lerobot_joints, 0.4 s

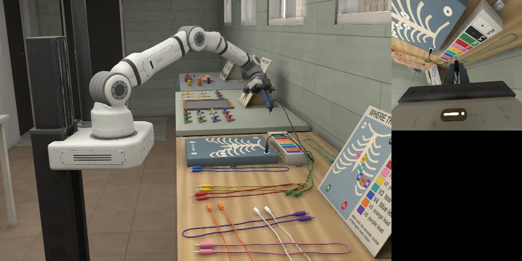R joints -46 63 53 -41 83 101, 635 383 975, 32 -61 -73, 73 65 -22, 11. Torso joints 542. Base. Camera 464 -1461 1312, -8 97 -23, 100 7 -3
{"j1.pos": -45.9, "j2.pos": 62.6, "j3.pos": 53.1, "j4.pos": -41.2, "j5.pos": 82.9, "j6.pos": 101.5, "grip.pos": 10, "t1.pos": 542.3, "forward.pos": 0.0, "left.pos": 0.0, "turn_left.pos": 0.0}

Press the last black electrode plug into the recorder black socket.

{"j1.pos": -46.8, "j2.pos": 71.2, "j3.pos": 47.7, "j4.pos": -48.5, "j5.pos": 77.2, "j6.pos": 118.5, "grip.pos": 0, "t1.pos": 542.4, "forward.pos": 0.0, "left.pos": 0.0, "turn_left.pos": 0.0}
